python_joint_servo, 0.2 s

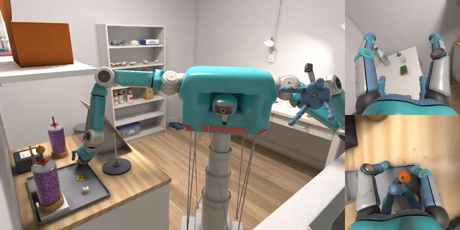R joints 55 95 -120 95 50 -42 -34, 194 -735 21, -10 -55 -83, 13 82 -55, 11, tips 0 -41 123, 23 0 126, 0 -17 79, -14 0 126. L joints 41 51 -8 132 -130 56 -41, 492 177 489, 79 -61 -7, -55 -76 34, 126, tips 0 73 123, 73 0 123, 0 -73 123, -73 0 123. Torso joints 471. Base. Camera 1153 -107 674, -93 -13 -34, -14 99 1
right.servo_j([0.954, 1.666, -2.100, 1.653, 0.868, -0.728, -0.602])
right.gripper.move(0.011)
right.move_thumb(0.000, -0.041, 0.123)
right.move_index(0.023, 0.000, 0.126)
right.move_middle(0.000, -0.017, 0.079)
right.move_ring(-0.014, 0.000, 0.126)
left.servo_j([0.711, 0.886, -0.137, 2.312, -2.277, 0.979, -0.712])
left.gripper.move(0.126)
left.move_thumb(0.000, 0.073, 0.123)
left.move_index(0.073, 0.000, 0.123)
left.move_middle(0.000, -0.073, 0.123)
left.move_ring(-0.073, 0.000, 0.123)
torso.move(0.471)
base.move(0.000, 0.000, 0.000)

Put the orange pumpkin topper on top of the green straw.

right.servo_j([0.952, 1.662, -2.100, 1.650, 0.869, -0.725, -0.601])
right.move_thumb(0.000, -0.042, 0.123)
right.move_index(0.015, 0.000, 0.124)
right.move_ring(-0.004, 0.000, 0.122)
left.servo_j([0.712, 0.886, -0.138, 2.312, -2.278, 0.980, -0.711])
